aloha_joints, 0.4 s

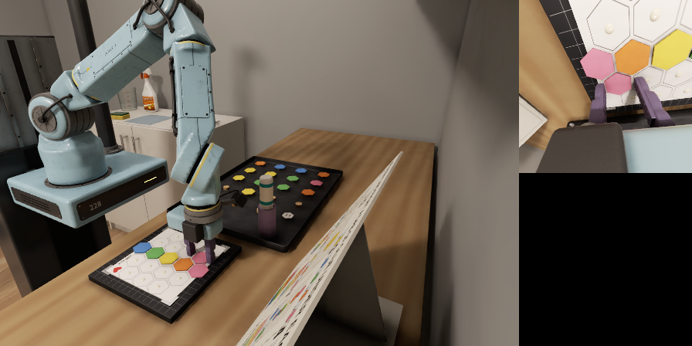R joints -18 54 -37 107 42 43 26, 556 -65 807, 1 0 -100, -100 0 -1, 38. Torso joints 517. Base. Camera 883 -437 1184, -45 80 -39, 88 48 -2
[-0.312, 0.943, -0.639, 1.869, 0.730, 0.757, 0.462, 0.53, 0.517, 0.000, 0.000, 0.000]

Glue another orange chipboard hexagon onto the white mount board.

[-0.319, 0.930, -0.647, 1.874, 0.717, 0.767, 0.467, 0.53, 0.517, 0.000, 0.000, 0.000]
